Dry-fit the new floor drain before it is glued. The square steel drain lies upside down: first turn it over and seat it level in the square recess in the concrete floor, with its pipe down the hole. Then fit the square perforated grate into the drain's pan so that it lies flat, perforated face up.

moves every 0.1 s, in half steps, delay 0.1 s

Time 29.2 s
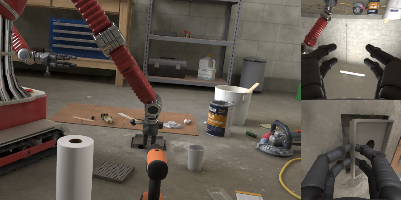C513 R510631599500590544500456590000t519494646i518510647m482509647r482493645e465514546 L405551648598501481519501598063t519539646i518461646m482460647r482540646e294492681

R500504500484500501500
R502500502484500499500
R500498504484500499500t500522488i499461471m499462472r499532480
R500498502486500501500
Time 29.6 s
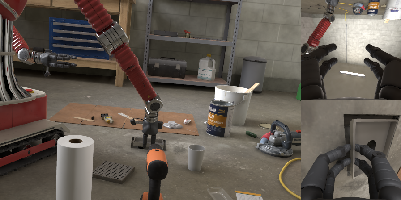C513 R510633599500595531500469595000t519494646i518509647m482509647r482493646e466513551 L405551648598501481519501598063t519539646i518461646m482460647r482540646e294492681

R500498500490500501500
R500496500494500500500i499463472m499463473r499533478
hold
hold
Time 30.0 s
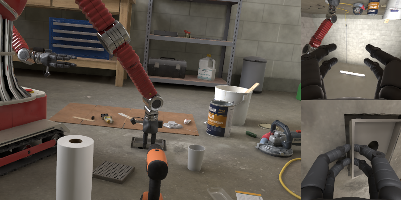C513 R510634599500597525500475597000t519493646i518509646m482508646r482492646e467513555 L405551648598501481519501598063t519539646i518461646m482460647r482540646e294492681

hold
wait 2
R500498498
hold
hold
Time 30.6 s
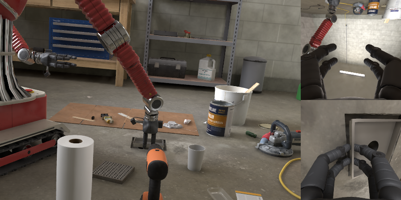C513 R510634599500597525500475597000t519493647i518508646m482508646r482492646e467513555 L405551648598501481519501598063t519539646i518461646m482460647r482540646e294492681

hold
Rt500516492i499474484m499474485r499524487
Rt500504498i500493497m500493497r500506497
Rt500499500i500501500m500501500r500499500
hold
Rt500499500
Ri500500499m500500499r500500499
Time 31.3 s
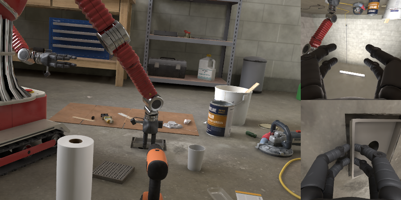C513 R510634599500597525500475597004t519491647i518511647m482510647r482490647e467513555 L405551648598501481519501598063t519539646i518461646m482460647r482540646e294492681

Rt500496499i500502499m500503499r500497499
R500496500t500494499i500505499m500505499r500495499
Rt500495500i500504500m500504500r500495500
Ri500502501m500502501r500498501
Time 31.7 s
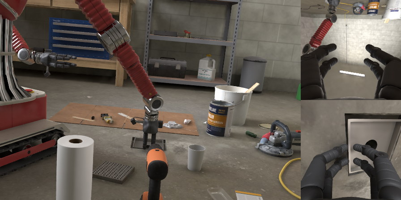C513 R510634599500597525500475597012t519486646i518514646m482514646r482487646e467513555 L405551648598501481519501598063t519539646i518461646m482460647r482540646e294492681

Rt500499501i500500501
hold
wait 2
R498478496500502500500t500496501i500502500m500502500r500498500
R495458490t500492501i500505500m500506500r500493500
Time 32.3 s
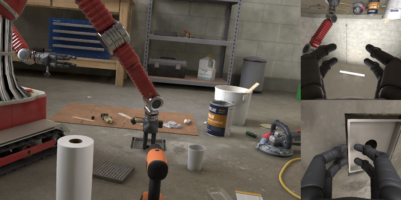C513 R510634599500597525500475597013t519486647i518515647m482515647r482485647e467513555 L405552648598501481519501598063t519539646i518461646m482460647r482540646e294492681

R493448485498502500500t500491500i500509500m500509500r500491500e548452432
R482448473496504502500t500490500i500511500m500511500r500489500e545444435
R472444450496506502500t500490500i500511500m500511500r500489500e544434423
R461444429494508502500t500490500i500511500m500511500r500489500
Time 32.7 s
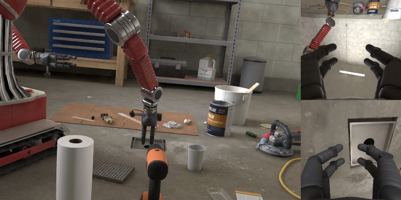C513 R507623594501597523503477597035t519474647i518525647m482525647r482475647e476503541 L405551648598501481519501598063t519539646i518461646m482460647r482540646e294492681

R451454414492510503500t500490500i500511500m500511500r500489500
R444464399490514503500t500490500i500512500m500511500r500489500
R440474393490514503500t500489500i500512500m500512500r500488500
R440482391490514503500t500489500i500512500m500512500r500488500
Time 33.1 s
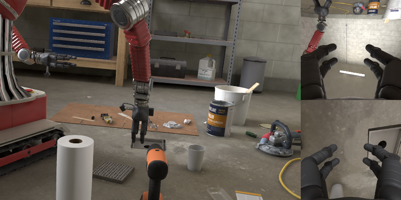C513 R497615574502599516511484598061t519461647i518538647m482538647r482462647e482489524 L405551648598501481519501598063t519539646i518461646m482460647r482540646e294492681

R441488389488514503500t500489500i500512500m500512500r500488500
R440494391488516503500t500489499i500511499m500511499r500488499
R439504389488516503500t500489499i500511499m500511499r500489499
R442512393490514503500t500489500i500511500m500511500r500489500
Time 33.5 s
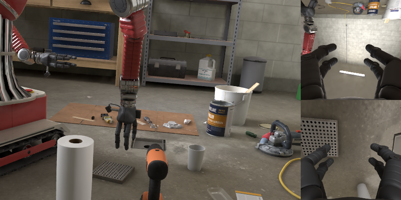C513 R484613550501600507522493597090t519447647i518552647m482552647r482447647e482480513 L405551648598501481519501598063t519539646i518461646m482460647r482540646e294492681

R451524408490512501500t500490500i500512500m500512500r500489500
R460534427492510501500t500490500i500511500m500512500r500489500
R474540452t500492500i500511500m500511500r500489500
R490536479498502500500t500493500i500511499m500511499r500489499
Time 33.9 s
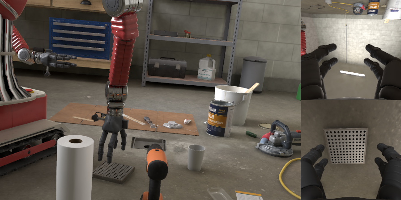C513 R474620532500600501529499596119t519432647i518567647m482568647r482433647e478481506 L405551648598501481519501598063t519539646i518461646m482460647r482540646e294491681

R494522494t500490497i500510497m500510497r500490497
Rt500490496i500508496m500508496r500492496
Rt500492496
Rt500497498
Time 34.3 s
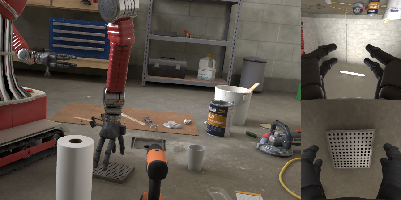C513 R473624530500600500530500595126t519421644i518579644m482580644r482421644e475486506 L405551648598501481519501598063t519539646i518461646m482460647r482540646e294491681

hold
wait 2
R502500500
hold
hold
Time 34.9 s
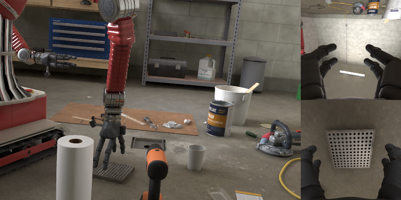C513 R473624530500600500530500595126t519419642i518581643m482581642r482419643e475486506 L404551648598501481519501598063t519539646i518461646m482460647r482540646e294491681

hold
R500510500
R500522498
R500534500
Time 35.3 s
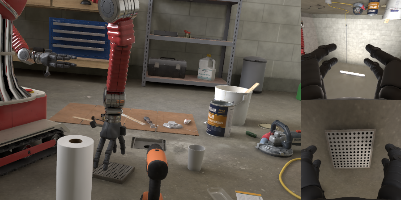C513 R474625530500600500530500595126t519419642i518581642m482581642r482419643e475487507 L405551648598501481519501598063t519539646i518461646m482460647r482540646e294491681

R502538500
R500534500
R500522498
R500510500
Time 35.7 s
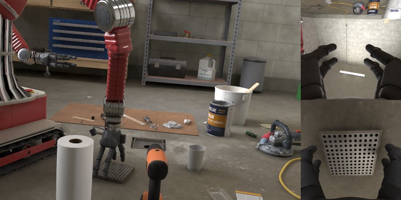C513 R474633530500600500530500595126t519419642i518581642m482581642r482419643e472494510 L405551648598501481519501598063t519539646i518461646m482460647r482540646e294491681

hold
hold
Rt500502501i500498501m500498501r500502501
Rt500505503i500495503m500495503r500505503
Rt500508504i500491504m500491504r500508504
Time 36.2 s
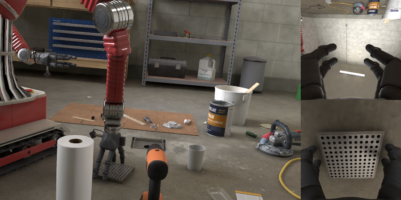C513 R474634530500600500530500595126t519420643i518580643m482581643r482420643e471495510 L405551648598501481519501598063t519539646i518461646m482460647r482540646e294491681

Rt500510503i500489503m500489503r500510503
Rt500508502i500489502m500489502r500511502
Ri500494501r500506501
Rt500498500i500491503m500490503r500509503
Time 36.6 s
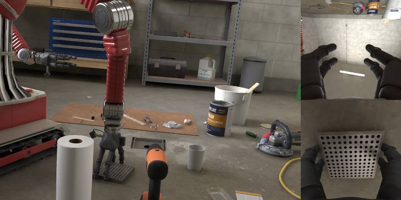C513 R474634530500600500530500595126t519429646i518571646m482571646r482429646e471495510 L405551648598501481519501598063t519539646i518461646m482460647r482540646e294491681

Rt500510504i500473506m500473506r500527506
Rt500523505i500456504m500456504r500545505
Rt500528505i500454502m500454502r500551503
Rm500455502r500552503
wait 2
R501482508500498500500
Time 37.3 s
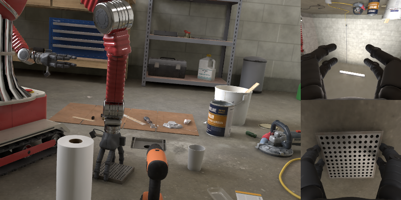C513 R474634530500600500530500595123t519428647i518567647m482568647r482429646e471495510 L405551648598501481519501598063t519539646i518461646m482460647r482540646e294491681

R504464522
R510454549500496500500
R512456575500494500500e528478520
R514462601500490500500e525492534
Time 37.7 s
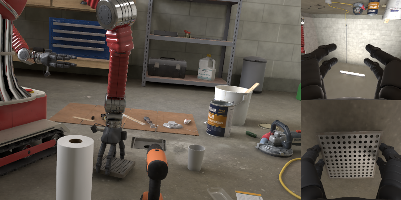C513 R474629535500600500528500596123t519428647i518567647m482568647r482429646e474491510 L405551648598501481519501598063t519539646i518461646m482460647r482540646e294491681

R517470614500490500500e517508539
R518478624500490500500e510522549
R516486624500488500500e506530557
R518490624500488498500
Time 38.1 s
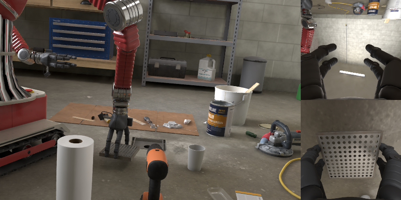C513 R478623559500600500521500598123t519428647i518567647m482568647r482429646e478492518 L405552648598501481519501598063t519539646i518461646m482460647r482540646e294492681

R518492622500490498500
R518494624500490500500
R518500622500488500500
R518506622500488500500
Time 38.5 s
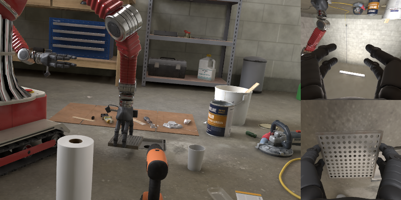C513 R482622585500600499513501599123t519428647i518567647m482568647r482429646e477500533 L405551648598501481519501598063t519539646i518461646m482460647r482540646e294492681

R517512618500490498500
R514520603502492498500
R512528581502492498500
R508534555
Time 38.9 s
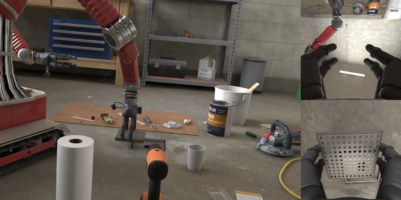C513 R485625609500600499505501600123t519428647i518567647m482568647r482429646e471509553 L405551648598501481519501598063t519539646i518461646m482460647r482540646e294491681

R504532526500498500500
R503518508
hold
hold
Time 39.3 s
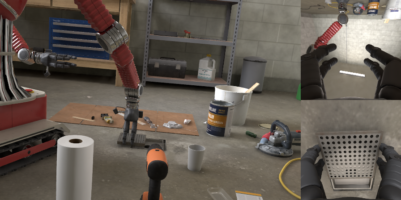C513 R487632617499600499503501600123t519428647i518567647m482568647r482429646e464513566 L405552648598501481519501598063t519539646i518461646m482460647r482540646e294492681

R500496498500500498500
hold
hold
R500500498
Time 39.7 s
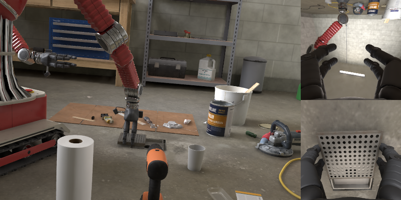C513 R487632617500600500503500600123t519428647i518567647m482568647r482429646e464513566 L405551648598501481519501598063t519539646i518461646m482460647r482540646e294492681

R500502498
R500502498500500502500i500456502r500552502
R500502500
R500500500
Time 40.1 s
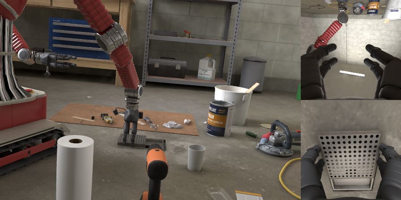C513 R487633617500600499503501600123t519428647i518567647m482568647r482429646e463514567 L405551648598501481519501598063t519539646i518461646m482460647r482540646e294492681

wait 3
Rt500519505i500467504m500466504r500540505
R500496500t500507502i500489503m500489503r500513504
Rt500499500i500501500m500501500r500499500
hold
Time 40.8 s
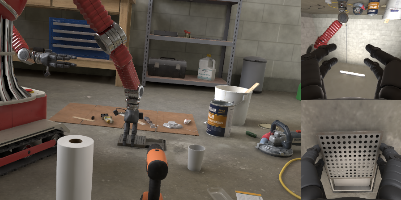C513 R487634617499600499503501600125t519428647i518569647m482569647r482428646e463514568 L405551648598501481519501598063t519539646i518461646m482460647r482540646e294492681

hold
Rt500500501i500500501m500500501r500500501
Rt500498500i500502501m500502501r500498500
Rt500494497i500507498m500508498r500494498
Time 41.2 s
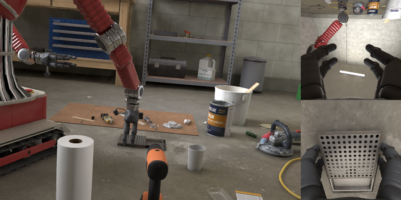C513 R487634617499600499503501600126t519426647i518571647m482571647r482426646e463514568 L405551648598501481519501598063t519539646i518461646m482460647r482540646e294492681

Ri500507497m500507497
Rt500497498r500497498
Ri500503498
Rt500501500
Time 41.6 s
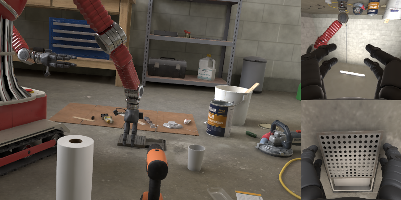C513 R487634617499600499503501600126t519420644i518578645m482578644r482421644e463514568 L405551648598501481519501598063t519539646i518461646m482460647r482540646e294492681

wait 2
R498496500
R484496501
R466494499
R444494500502500496500e510498471
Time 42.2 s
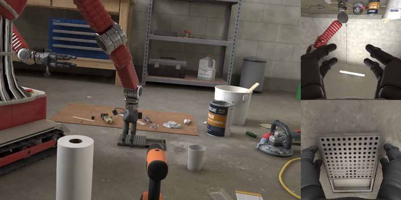C513 R485634617499600499503501600126t519421644i518579644m482578644r482421644e463514567 L405551648598501481519501598063t519539646i518461646m482460647r482540646e294492681

R432494501502500494500e509500469
R430498498500498494500
R436500499501498492500
R454500500501500492500
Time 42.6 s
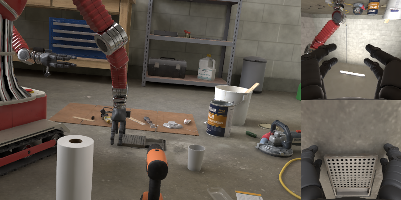C513 R471634617503600500502500600126t519421644i518579644m482578644r482421644e464514561 L405552648598501481519501598063t519539646i518461646m482460647r482540646e294492681

R466500499500500494500
R484498501
R494498502
hold
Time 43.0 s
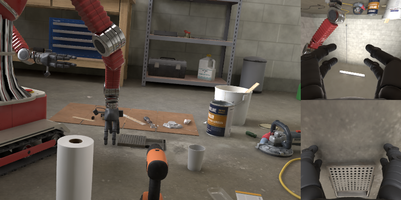C513 R465634617507600500502499600126t519421644i518579644m482578644r482421644e462516559 L405551648598501481519501598063t519539646i518461646m482460647r482540646e294492681

hold
R500496500t500503502i500499501m500498501r500501501
Rt500506503i500495503m500495503r500505503
Rt500509502i500492502m500491502r500508502
Rt500510501i500490502m500489501r500511502
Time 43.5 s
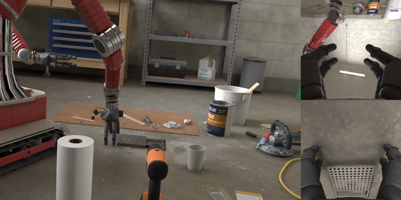C513 R465634617507600500502499600126t519424646i518577645m482577645r482422645e462516560 L405551648598501481519501598063t519539646i518461646m482460647r482540646e294492681

Ri500489500m500489500r500511500
Ri500490500m500490500r500510500
Rt500504500i500496500m500495500r500505500
Rt500506500i500496500m500496500r500505500
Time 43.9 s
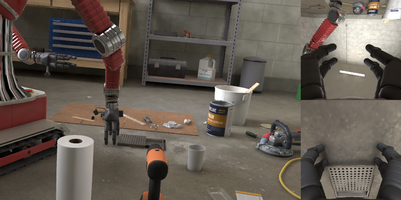C513 R465634617507600500502499600113t519434647i518563647m482562647r482437646e462516560 L405551648598501481519501598063t519539646i518461646m482460647r482540646e294492681

Rt500502501i500495501m500495501r500505501
Rt500508502i500479501m500480501r500520501
Rt500500499i500498500m500499500r500501500
Rt500502499
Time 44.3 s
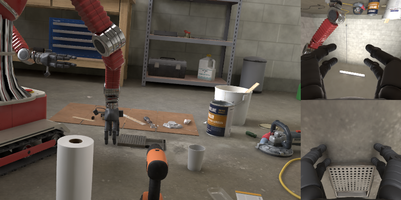C513 R465634617507600500502500600098t519440648i518554648m482553648r482446647e462516560 L405551648598501481519501598063t519539646i518461646m482460647r482540646e294492681

Rm500509499
R506498498
R512498499
R520496500
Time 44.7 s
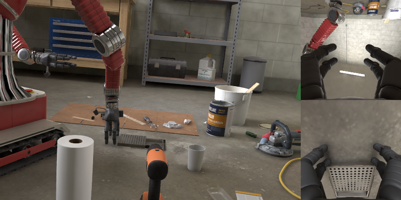C513 R466634617507600500502500600100t519442647i518557647m482557647r482443647e462516560 L405551648598501481519501598063t519539646i518461646m482460647r482540646e294492681

R524496500
R532496501
R534496501
R536496499
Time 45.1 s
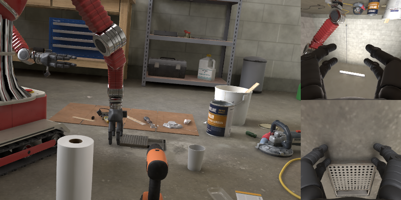C513 R471634617507600500502500600100t519442647i518557647m482558647r482442647e463515560 L405551648598501481519501598063t519539646i518461646m482460647r482540646e294492681

R534498497
R536498499
R534496501
R532496501
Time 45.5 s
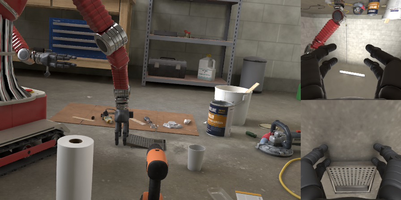C513 R478634617507600500502500600100t519442647i518557647m482558647r482442647e464514562 L405551648598501481519501598063t519539646i518461646m482460647r482540646e294492681

R530496498
R526496498
R520496500
R514498501
